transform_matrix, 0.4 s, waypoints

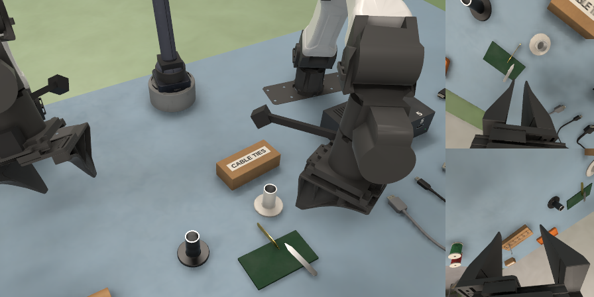R 294 -225 121, 38 21 -90, 18 94 30, 75. L 418 98 91, 5 -13 -99, -58 80 -13, 20. Camera 782 -158 594, -69 24 -69, 33 95 1
right matrix: -0.906 0.178 0.383 0.294 0.273 0.939 0.211 -0.225 -0.322 0.296 -0.899 0.121; gripper: 0.075
left matrix: -0.812 -0.581 0.046 0.418 -0.582 0.803 -0.126 0.098 0.036 -0.129 -0.991 0.091; gripper: 0.020

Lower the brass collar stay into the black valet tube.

left matrix: -0.972 -0.235 0.004 0.409 -0.235 0.972 -0.016 0.037 0.000 -0.017 -1.000 0.041
